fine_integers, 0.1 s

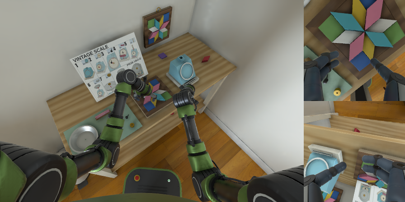R 593 -140 891, 42 7 -91, -73 62 -29, 33, tips 0 -26 130, 12 25 131, -12 25 131. L 558 76 880, 15 -5 -99, -12 -99 4, 75, tips 0 48 145, 12 -44 145, -12 -44 145. Base. Camera 102 5 1621, 51 4 -86, 7 -100 0
59256,-13964,89087,-11936,24394,-1763,3312,0,-2565,12952,1151,2458,13088,-1151,2456,13077,55759,7595,88010,30817,-1832,2338,7504,0,4783,14517,1152,-4427,14501,-1151,-4435,14503,0,0,0

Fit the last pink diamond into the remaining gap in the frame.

59245,-13958,89103,-11931,24389,-1775,3340,0,-2585,12960,1151,2412,13085,-1152,2411,13073,51440,8881,91815,30188,-1736,4718,7917,0,4871,14569,1152,-4804,14641,-1151,-4781,14662,15,-8,-1
